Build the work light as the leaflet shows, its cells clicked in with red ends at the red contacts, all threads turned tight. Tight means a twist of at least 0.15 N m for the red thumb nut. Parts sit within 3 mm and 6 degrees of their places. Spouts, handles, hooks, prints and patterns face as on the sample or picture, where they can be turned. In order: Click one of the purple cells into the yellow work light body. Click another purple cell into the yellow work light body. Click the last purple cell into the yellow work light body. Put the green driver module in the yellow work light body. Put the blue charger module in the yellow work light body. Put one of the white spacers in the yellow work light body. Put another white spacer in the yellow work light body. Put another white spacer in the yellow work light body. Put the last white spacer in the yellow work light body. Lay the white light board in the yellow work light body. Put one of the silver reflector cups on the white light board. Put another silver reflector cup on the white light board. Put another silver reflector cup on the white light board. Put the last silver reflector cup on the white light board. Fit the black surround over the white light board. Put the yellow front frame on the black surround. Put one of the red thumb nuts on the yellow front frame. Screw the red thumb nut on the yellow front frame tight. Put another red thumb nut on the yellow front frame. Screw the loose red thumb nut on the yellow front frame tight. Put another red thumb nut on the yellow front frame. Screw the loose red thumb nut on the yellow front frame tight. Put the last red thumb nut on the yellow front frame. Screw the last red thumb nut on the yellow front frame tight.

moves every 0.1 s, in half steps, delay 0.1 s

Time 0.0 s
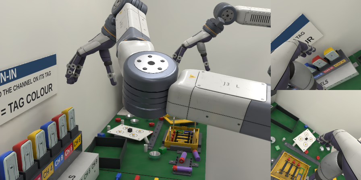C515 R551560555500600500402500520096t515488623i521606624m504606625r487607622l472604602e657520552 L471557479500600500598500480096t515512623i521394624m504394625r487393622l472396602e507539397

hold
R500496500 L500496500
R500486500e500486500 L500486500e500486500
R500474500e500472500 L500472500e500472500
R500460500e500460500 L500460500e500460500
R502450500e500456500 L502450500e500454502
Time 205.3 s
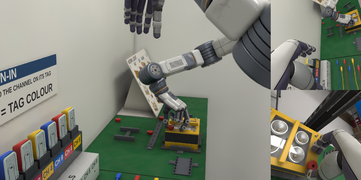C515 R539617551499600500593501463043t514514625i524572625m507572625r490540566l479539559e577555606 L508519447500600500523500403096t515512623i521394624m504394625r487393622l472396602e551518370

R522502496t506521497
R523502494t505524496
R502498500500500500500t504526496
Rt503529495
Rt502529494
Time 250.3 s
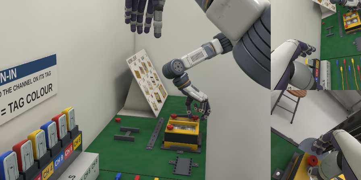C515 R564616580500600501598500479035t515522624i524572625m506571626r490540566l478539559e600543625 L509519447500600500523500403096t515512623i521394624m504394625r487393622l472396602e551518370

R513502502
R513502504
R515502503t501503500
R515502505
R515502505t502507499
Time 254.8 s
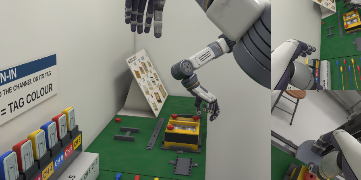C515 R573616579501600501598500479027t516530623i524572625m506571626r490540566l478539559e606542627 L509519447500600500523500403096t515512623i521394624m504394625r487393622l472396602e551518370

R495502485t495492501
R494502487t497492501e485498497
R490502492t498491501e485498497
R487500494t499491501
R485500495t501491501
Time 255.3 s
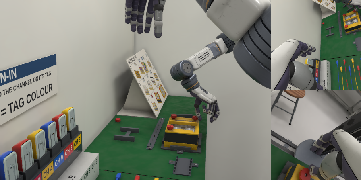C515 R572617576501600501598499479030t511526624i524572625m506571626r490540566l478539559e604542626 L509519447500600500523500403096t515512623i521394624m504394625r487393622l472396602e551518370

R484500499t502490501
R484502503t503491501
R485502507t504492501
R485500509t504494501
R488500510t505495501
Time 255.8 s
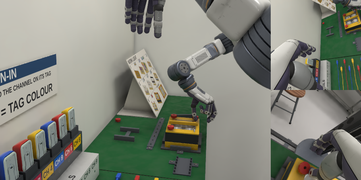C515 R568617576501600500598499479037t511520624i524572625m506571626r490540566l478539559e601543625 L509519447500600500523500403096t515512623i521394624m504394625r487393622l472396602e551518370

R490500514t506497501
R495500515t507499500
R497500517t507502500
R501502516t507504500
R505500515t506506500
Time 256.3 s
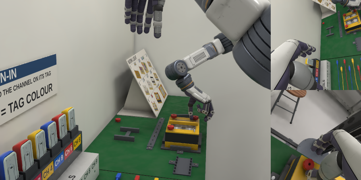C515 R566617578500600500598500479042t514514625i524572625m506571626r490540566l478539559e601543625 L509519447500600500523500403096t515512623i521394624m504394625r487393622l472396602e551518370

R509500515t505508499
R510500512t504508499
R512502508t503510499
R515500505t501511499
R517500503t499512499
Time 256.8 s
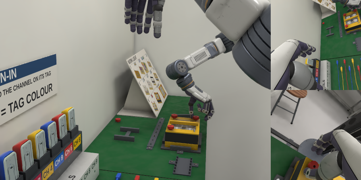C515 R568617581500600501598500479041t519516625i524572625m506571626r490540566l478539559e603542626 L508519447500600500523500403096t515512623i521394624m504394625r487393622l472396602e551518370

R518500501t498512498
R517500495t496512498
R515500491t495509498
R513500492t494506499
R510500490t493503499
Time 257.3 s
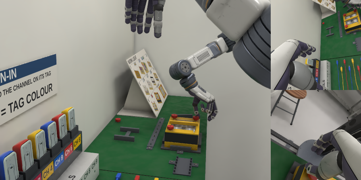C515 R571617581501600501598500479029t520528623i524572625m506571626r490540566l478539559e605541627 L509519447500600500523500403096t515512623i521394624m504394625r487393622l472396602e551518370

R506500489t493499500
R501500486t494496501
R501500486t495494501
R499500486t496492501
R494500489t497492501
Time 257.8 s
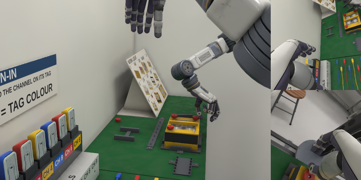C515 R573617578501600501598500479028t514529623i524572625m506571626r490540566l478539559e605541627 L509519447500600500523500403096t515512623i521394624m504394625r487393622l472396602e551518370

R490502490t498491501
R488502490t499492501
R486502492t500491501
R485500497t500490501
R484500503t501490501
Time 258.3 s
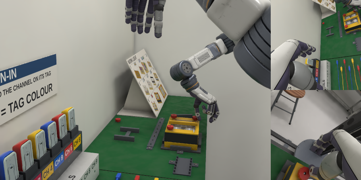C515 R571617576501600500598499479031t512526623i524572625m506571626r490540566l478539559e603543626 L509519447500600500523500403096t515512623i521394624m504394625r487393622l472396602e551518370

R483502505
R485502507t503492501
R487500508t504493501
R490500512t506495501
R490500514
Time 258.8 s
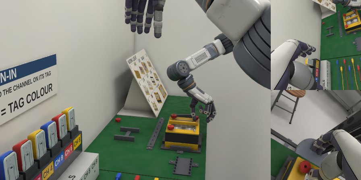C515 R568617576501600500598500479039t511518624i524572625m506571626r490540566l478539559e601543625 L509519446500600500523500403096t515512623i521394624m504394625r487393622l472396602e551518370

R493500516t507500501
R497500517t507503501
R503502516t506504500
R505502515t506506500
R506502513500500500500t505508499
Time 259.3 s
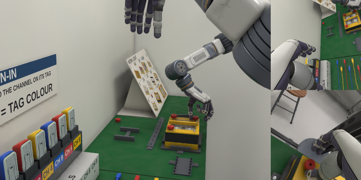C515 R567617579500600500598500479042t515514625i524572625m506571626r490540566l478539559e601543625 L509519447500600500523500403096t515512623i521394624m504394625r487393622l472396602e551518370

Rt504509499
Rt503510499
Rt503511499
Rt502512499
Rt502512498
R511500504t502513498
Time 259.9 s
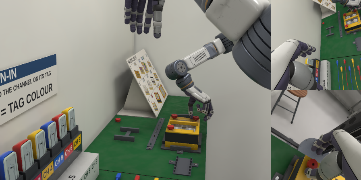C515 R566617580500600500598500480040t517517625i524572625m506571626r490540566l478539559e602542626 L508519447500600500523500403096t515512623i521394624m504394625r487393622l472396602e551518370

R515500505t501514498
R520500507
R521500504t501516498
R523500502t501517497
R522500498t500519497
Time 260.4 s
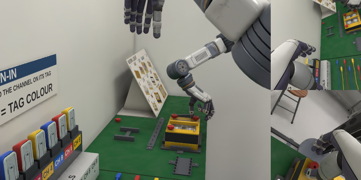C515 R568617582499600500598501479041t517516625i524572625m506571626r490540566l478539559e604542627 L508519447500600500523500403096t515512623i521394624m504394625r487393622l472396602e551518370

R524500496t500520496
R523502494t499521496
R523504490t499523495
R520504486t499524495
R502500500500500500500t498525495
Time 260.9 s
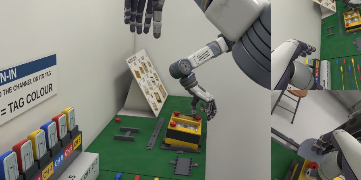C515 R570616581498600501598502479040t518516625i524572625m506571626r490540566l478539559e606541627 L508519447500600500523500403096t515512623i521394624m504394625r487393622l472396602e551518370

Rt496524494
Rt496522495
Rt497518495
hold
Rt497515496
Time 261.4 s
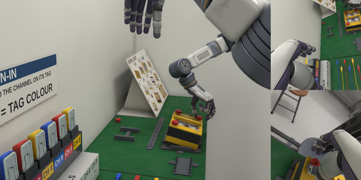C515 R569616581497600501598503479031t516526624i524572625m506571626r490540566l478539559e605541627 L508519447500600500523500403096t515512623i521394624m504394625r487393622l472396602e551518370

Rt497514496
R510502498t497513496
R516504507t496513497
R518506519499498496500t496512497
R501506514499498494500t498512497
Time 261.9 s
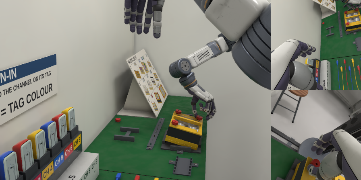C515 R569616582497600501598503479032t513525624i524572625m506571626r490540566l478539559e606541628 L508519447500600500523500403096t515512623i521394624m504394625r487393622l472396602e551518370

R475506498499500492500t501512497
R466502482t503511498
R475500472499498494500t502510498
R487496476t499506499
Rt495502499
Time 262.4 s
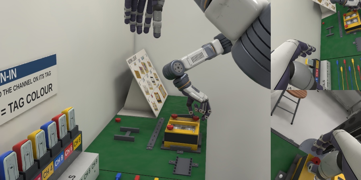C515 R564617581502600501598498479026t520531623i524572625m506571626r490540566l478539559e601543625 L508519447500600500523500403096t515512623i521394624m504394625r487393622l472396602e551518370

R500498490498500500500t491500500
Rt490498500
Rt489498500
Rt490499499
Rt493499499
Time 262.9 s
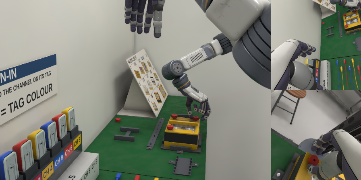C515 R564617580502600500598498479031t513526624i524572625m506571626r490540566l478539559e600544625 L508519447500600500523500403096t515512623i521394624m504394625r487393622l472396602e551518370

hold
Rt500499500
Rt502499501
Rt503499501
Rt504498501
Rt504505500i500495500m500494499
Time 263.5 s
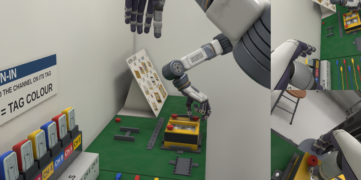C515 R564617580502600500598498479033t512523624i524572625m506571626r490540566l478539559e600544625 L509519447500600500523500403096t515512623i521394624m504394625r487393622l472396602e551518370

R496498499500500502500
R493496497499500504500i500495500m500495500
Rt501499500i500495500m500496500
R498498498i500495500m501496500
Ri500495500m501495500
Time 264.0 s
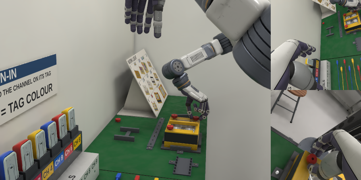C515 R563616579500600499598500479023t515526624i524565625m506564625r490540566l478539559e600544625 L509519447500600500523500403096t515512623i521394624m504394625r487393622l472396602e551518370

Ri500495500m500495500
Ri500499500m500495500
Rm500495500
Rm500495500
R500502500500502500500t500506499i499495499m500498499
R500502500500532500500t501514497i499491498m499495497r500500498l501500498
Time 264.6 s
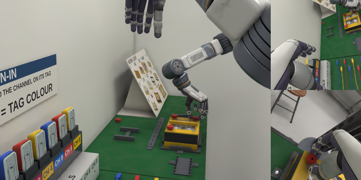C515 R563616579500600499598500479021t515524624i524562626m507557626r490540566l478539559e600544625 L509519447500600500523500403096t515512623i521394624m504394625r487393622l472396602e551518370

R498502500500568502500t502522494i498488496m499491495r500500497
R498500500500592500500t502518495m499492496l501501497
R500500500500600500500t503516495r500500497
R502500502500602500500t504519494i498489496m500492496r500500497l501500498e569464524
R502500502500600500500t505522493i498488496m500491495l500500498
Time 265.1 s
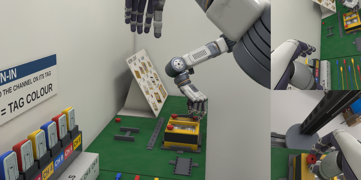C515 R563616579500600500572500430014t513529624i524559625m506556625r490540563l479540556e609541628 L509519447500600500523500403096t515512623i521394624m504394625r487393622l472396602e551518370

R502500500498602500500t505523492r500500497l500500498
R504500499498598502500t506523492m499490495l500500498
R504498501500568502500r500501497l500501498
R506498499500532500500
Rt510522492m499489494r500501498l500501498
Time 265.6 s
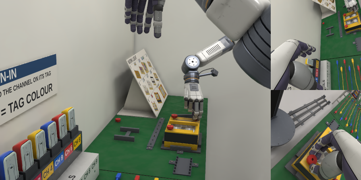C515 R562616579499600500500500400013t510529623i524558625m507557625r490540559l479540553e625531632 L509519447500600500523500403096t515512623i521394624m504394625r487393622l472396602e551518370

hold
hold
R506500499500536500500t510523492i497489495r499501499
R506500499500570500500
R508500499500584500500
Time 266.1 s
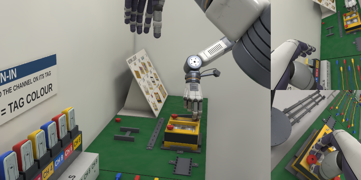C515 R562616579499600500489500401013t511529623i524558625m506556624r490541556l478541551e627530632 L508519447500600500523500403096t515512623i521394624m504394625r487393622l472396602e551518370

R508500499500578500500t511523493r500501499l500501500
R508500497500570500500
R508498497498558500500t514523492r500501500
R507500495498548500500
R507500495500544498500
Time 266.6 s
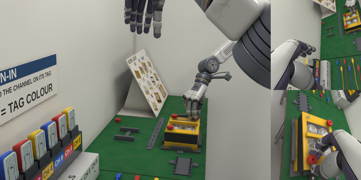C515 R562616580499600501432500427013t509530623i524558625m506558625r490543556l478542551e635522633 L508519447500600500523500403096t515512623i521394624m504394625r487393622l472396602e551518370

R509498494500542498500
R507498493500530500500t517523492i498488496m499487494
hold
Rt519523492
hold
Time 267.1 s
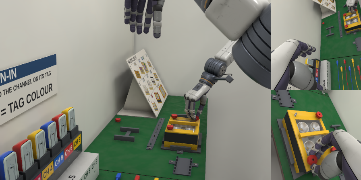C515 R562616580499600501415500448012t508530623i524558625m506558625r490543556l478542551e637521633 L508519447500600500523500403096t515512623i521394624m504394625r487393622l472396602e551518370

hold
R502498498500500500500
Ri496488495
hold
hold
R500500500500500500500
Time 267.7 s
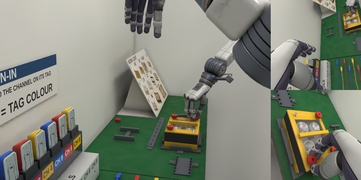C515 R562616580499600501415500448013t509530623i524558625m506557625r490543556l478542551e637521633 L509519447500600500523500403096t515512623i521394624m504394625r487393622l472396602e551518370

hold
hold
hold
R500500500500500500500
hold
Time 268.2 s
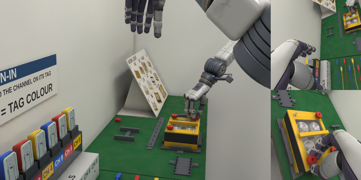C515 R562616580499600501415499447013t510530623i523559625m506556625r490543556l478542551e637521633 L509519447500600500523500403096t515512623i521394624m504394625r487393622l472396602e551518370

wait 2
Rt513520493i498488495m499491495
Rt507509498i499495498m500496498
Rt500499500i500501500m500501500
Rt500497500i499503500m500503500
Rt501496500i500505500m500504500
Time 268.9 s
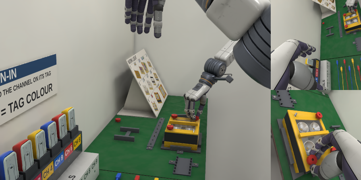C515 R562616580499600501415499447016t509528623i524560625m506558625r490543556l478542551e637521633 L509519447500600500523500403096t515512623i521394624m504394625r487393622l472396602e551518370

Rt504493500i500509500m500511500r500498503l501498502
Rt506494501i500508500r500497504l500499502
Rt504500501i500505500m500506500r500498506l500499504
Ri500501500l500499503
Rl501498504
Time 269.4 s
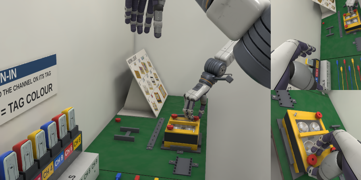C515 R562616580499600501415499447031t514523624i523569625m506569625r490540561l478541554e637521633 L509519447500600500523500403096t515512623i521394624m504394625r487393622l472396602e551518370

Rr500500502l501498503
Rr500500502l501499503
Rr500500502
Rr500500502
R502492498t501497500i500503500m500503500l500500501
R505470495500502498500
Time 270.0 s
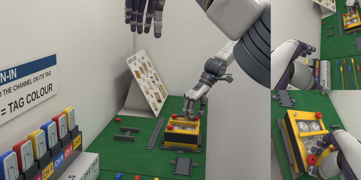C515 R562616580499600501415499447030t514524624i523569625m506569625r490540565l479539559e637521633 L509519447500600500523500403096t515512623i521394624m504394625r487393622l472396602e551518370

R497450496500506498500
R471440509498514498500
R442454527498526498500
R416486540495544497500
R399514549491558498500
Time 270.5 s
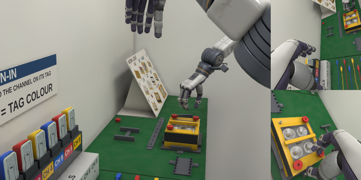C515 R555606583501600499409500459035t515521624i523572625m506572625r490540566l479539559e638517633 L509519446500600500523500403096t515512623i521394624m504394625r487393622l472396602e551518370

R392528553491566498500
R394530552492570499500
R395528550492570501500
R394528552492572503500
R396528552492570503500
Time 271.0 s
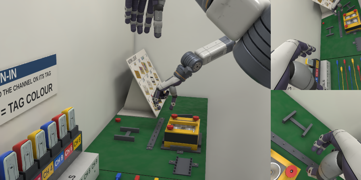C515 R529612595499600491401501515035t515521624i523572625m506572625r490540566l479539559e625534632 L509519447500600500523500403096t515512623i521394624m504394625r487393622l472396602e551518370

R394530552492572503500e424576465
R395530550495570505500e417570458
R395528550495570505500
R395528550495570507500
R397528550497564507500
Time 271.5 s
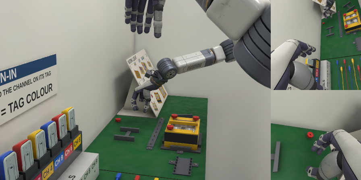C515 R503619608489599487427501569035t515521624i523572625m506572625r490540566l479539559e607552623 L509519447500600500523500403096t515512623i521394624m504394625r487393622l472396602e551518370

R403528546499548504500
R412524541501532504500
R434518530500516502500
R457512520502506502500
hold
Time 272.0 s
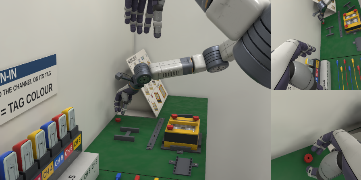C515 R481624617483598489452501588035t515521624i523572625m506572625r490540566l479539559e585561608 L508519447500600500523500403096t515512623i521394624m504394625r487393622l472396602e551518370

R494502503
hold
hold
R500516502
R501528504498502502500e497504494
R501538504e495506493
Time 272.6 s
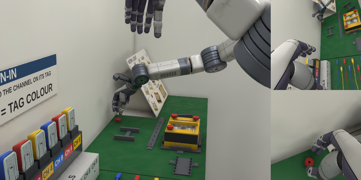C515 R480625618482598491452500588035t515521624i523572625m506572625r490540566l479539559e582561606 L509519447500600500523500403096t515512623i521394624m504394625r487393622l472396602e551518370

R500536502
R500532500
R500526502
R500516502
hold
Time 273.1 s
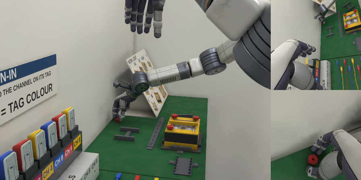C515 R480634619481598490453500588035t515521624i523572625m506572625r490540566l479539559e581563603 L509519447500600500523500403096t515512623i521394624m504394625r487393622l472396602e551518370

hold
hold
Rt500506500i500496500m500496500
hold
Ri500496500m500496500
Rt500505500i500496500m500496500
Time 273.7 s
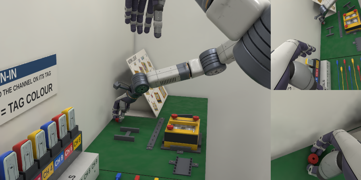C515 R480634619481598490453500588027t515526624i523568625m506568625r490540566l479539559e581563603 L509519447500600500523500403096t515512623i521394624m504394625r487393622l472396602e551518370

Ri500496500m500496500
Rt500504500i500496500m500496500
Rt500504500i500496500m500496500
Rt500499500i500501500m500496500
Rt500503499i500499500m500499500
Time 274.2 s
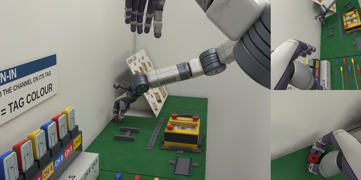C515 R480634619481598490453500588019t515530625i524564626m506563625r490540566l479539559e581563603 L509519447500600500523500403096t515512623i521394624m504394625r487393622l472396602e551518370

Rt500508498i500497499m500499499r500500499l500501499
Rr500500497l501500497
Rt500505499l501500497
Rt500505499i499497499m500497499r500500497l501500497
Rr500500497
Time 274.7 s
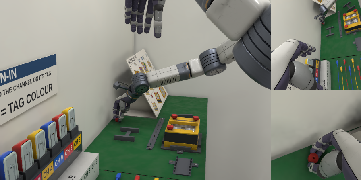C515 R480634619481598490453500588018t515531624i524564625m506563625r490540563l479539557e581563603 L509519447500600500523500403096t515512623i521394624m504394625r487393622l472396602e551518370

Rt501506498l500501498
Rr500501498
Rr500501498l500501499
R500496498l500501499
R500478498
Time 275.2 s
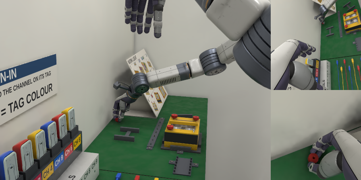C515 R480634619481598490453500588018t516531624i524564625m506563625r490541560l479540554e581563603 L509519447500600500523500403096t515512623i521394624m504394625r487393622l472396602e551518370

R504456497r500501499
R519434484500490500500
R539428466500478500500
R559442446500458500500
R571462434500440500500t500507499i500496499r500501499l500500499e581466562
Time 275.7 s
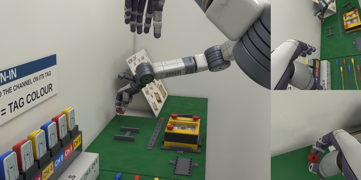C515 R485621614482598489444499583018t516531624i524564625m506563625r490542559l478541553e587560610 L509519447500600500523500403096t515512623i521394624m504394625r487393622l472396602e551518370

R572478430500428498500t500508498m500497498r500501498
R569480432498424498500l500501498
R567482433498420498500i499495499m500496499
R567482435498420500500r499501499
R567480435498420500500
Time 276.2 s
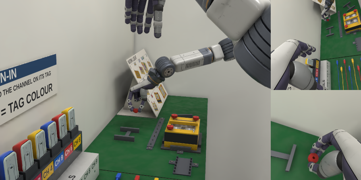C515 R503615597493598481406500535017t515532624i524564625m506563625r490543557l478542551e605551623 L509519447500600500523500403096t515512623i521394624m504394625r487393622l472396602e551518370

R566480437498422500500
R565480435498420500500
R565480433500420500500
R565480433500420500500
R565480433498420498500
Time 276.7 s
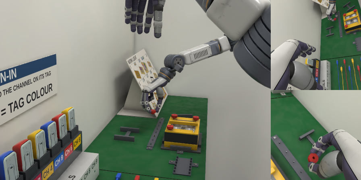C515 R520610581506598481405500469017t515531624i524564625m506563625r489543556l478542551e612541629 L509519447500600500523500403096t515512623i521394624m504394625r487393622l472396602e551518370

R567480433498420498500
R565480433498420500500
R565480433498420500500
R567480431498420498500e468508492
R570478426500422498500
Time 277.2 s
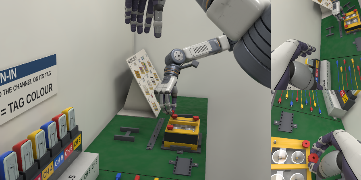C515 R537606565517598489446500416017t515531624i524564625m506563625r489543556l478542551e611541628 L509519447500600500523500403096t515512623i521394624m504394625r487393622l472396602e551518370

R572480426500426500500
R572490426500440500500
R567504433500456500500t502508498m500496498r500500499
R543522457500476498500
R517532485
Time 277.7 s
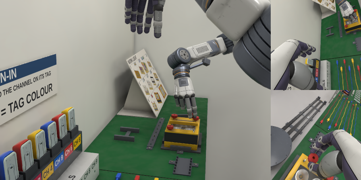C515 R554603548520598500495501400017t516531624i524564625m506562625r490543556l478542551e603544626 L509519447500600500523500403096t515512623i521394624m504394625r487393622l472396602e551518370

R502526498
R500512500
hold
hold
R498510500
